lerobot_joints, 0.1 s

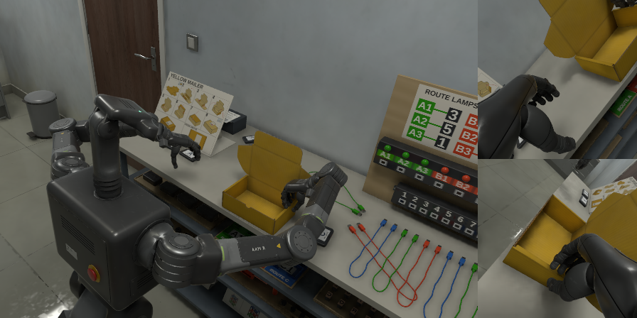R joints 77 28 -51 50 99 -92 -73, 593 -197 939, 0 7 -100, -2 100 7, 13, tips 15 32 124, 21 61 125, 4 61 125, -12 62 121, -27 64 109. L joints 78 66 -64 125 63 -65 39, 471 208 1001, 16 -7 -98, -91 38 -17, 74, tips 15 -2 125, 21 -91 125, 4 -91 125, -13 -92 122, -26 -90 109. Torso joints 262. Base. Camera -365 -675 1805, 67 51 -54, 64 -77 7
{"right_j1.pos": 77.4, "right_j2.pos": 28.5, "right_j3.pos": -50.7, "right_j4.pos": 50.1, "right_j5.pos": 98.5, "right_j6.pos": -92.4, "right_j7.pos": -72.9, "right_grip.pos": 14, "right_thumb_x.pos": 14.7, "right_thumb_y.pos": 32.4, "right_thumb_z.pos": 124.2, "right_index_x.pos": 21.1, "right_index_y.pos": 61.1, "right_index_z.pos": 125.4, "right_middle_x.pos": 3.9, "right_middle_y.pos": 60.7, "right_middle_z.pos": 124.6, "right_ring_x.pos": -12.1, "right_ring_y.pos": 62.4, "right_ring_z.pos": 121.4, "right_little_x.pos": -27.4, "right_little_y.pos": 63.9, "right_little_z.pos": 109.3, "left_j1.pos": 78.2, "left_j2.pos": 65.7, "left_j3.pos": -64.3, "left_j4.pos": 125.4, "left_j5.pos": 63.0, "left_j6.pos": -64.9, "left_j7.pos": 39.3, "left_grip.pos": 77, "left_thumb_x.pos": 14.9, "left_thumb_y.pos": -2.1, "left_thumb_z.pos": 124.7, "left_index_x.pos": 21.2, "left_index_y.pos": -91.2, "left_index_z.pos": 125.3, "left_middle_x.pos": 4.1, "left_middle_y.pos": -91.3, "left_middle_z.pos": 125.2, "left_ring_x.pos": -13.0, "left_ring_y.pos": -91.8, "left_ring_z.pos": 122.0, "left_little_x.pos": -26.5, "left_little_y.pos": -89.8, "left_little_z.pos": 108.9, "t1.pos": 262.0, "forward.pos": 0.0, "left.pos": 0.0, "turn_left.pos": 0.0}

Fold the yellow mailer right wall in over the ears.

{"right_j1.pos": 76.5, "right_j2.pos": 28.1, "right_j3.pos": -50.8, "right_j4.pos": 49.2, "right_j5.pos": 98.0, "right_j6.pos": -91.7, "right_j7.pos": -74.0, "right_grip.pos": 15, "right_thumb_x.pos": 14.8, "right_thumb_y.pos": 32.1, "right_thumb_z.pos": 124.3, "right_index_x.pos": 21.1, "right_index_y.pos": 61.2, "right_index_z.pos": 125.5, "right_middle_x.pos": 3.8, "right_middle_y.pos": 61.2, "right_middle_z.pos": 125.5, "right_ring_x.pos": -12.1, "right_ring_y.pos": 62.8, "right_ring_z.pos": 121.4, "right_little_x.pos": -27.3, "right_little_y.pos": 63.9, "right_little_z.pos": 109.4, "left_j1.pos": 78.2, "left_j2.pos": 65.5, "left_j3.pos": -64.4, "left_j4.pos": 125.2, "left_j5.pos": 63.0, "left_j6.pos": -64.9, "left_j7.pos": 39.2, "left_grip.pos": 77, "left_thumb_x.pos": 14.9, "left_thumb_y.pos": -2.0, "left_thumb_z.pos": 124.7, "left_index_x.pos": 21.2, "left_index_y.pos": -91.4, "left_index_z.pos": 125.2, "left_middle_x.pos": 4.2, "left_middle_y.pos": -90.7, "left_middle_z.pos": 125.2, "left_ring_x.pos": -12.9, "left_ring_y.pos": -92.0, "left_ring_z.pos": 121.9, "left_little_x.pos": -27.4, "left_little_y.pos": -93.3, "left_little_z.pos": 107.1, "t1.pos": 261.9, "forward.pos": 0.0, "left.pos": 0.1, "turn_left.pos": 0.0}
